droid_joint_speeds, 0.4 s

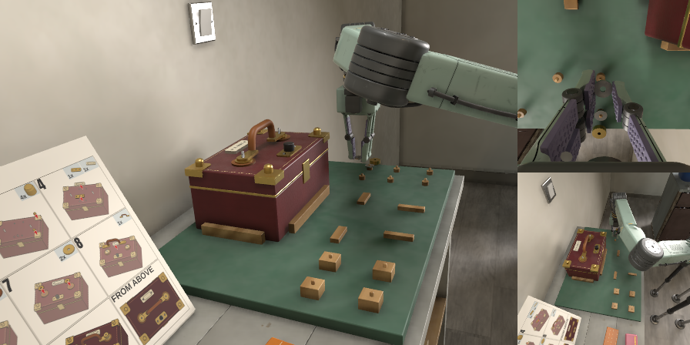R joints -41 108 83 111 71 89 16, 653 -136 889, 0 0 -100, 100 4 0, 19. Torso joints 592. Camera 333 851 1223, 48 -81 -34, -87 -48 -8

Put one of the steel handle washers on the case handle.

[-0.15, 0.17, -0.30, -0.32, -0.24, 0.33, 0.33, 1.00, 0.000]
